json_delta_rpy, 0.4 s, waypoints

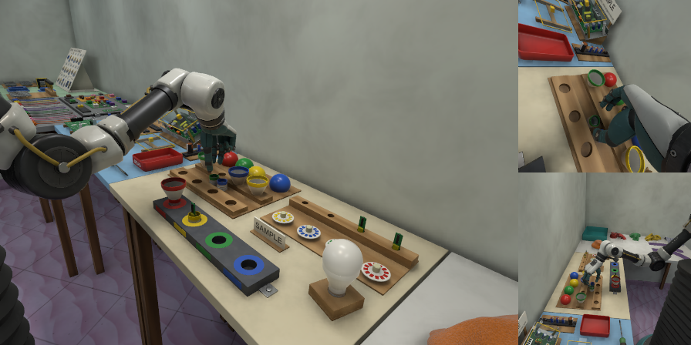R 571 -278 71, -1 0 -100, 95 33 -1, 45, tips 15 17 124, 24 77 125, 6 77 125, -10 40 66, -22 39 60. Base. Camera -51 -738 372, 82 42 -39, 48 -88 4

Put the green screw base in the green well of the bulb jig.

{"arm": {"position": {"x": 1.4, "y": -0.5, "z": -4.0}, "rotation": {"roll": -0.1, "pitch": -0.3, "yaw": -0.1}, "thumb": {"thumb_x": 0.2, "thumb_y": 0.3, "thumb_z": 0.1}, "index": {"index_x": 0.1, "index_y": -0.7, "index_z": 0.2}, "middle": {"middle_x": 0.0, "middle_y": -0.6, "middle_z": 0.2}, "ring": {"ring_x": 0.0, "ring_y": -0.1, "ring_z": 0.3}, "little": {"little_x": 0.6, "little_y": -0.3, "little_z": -0.3}}}
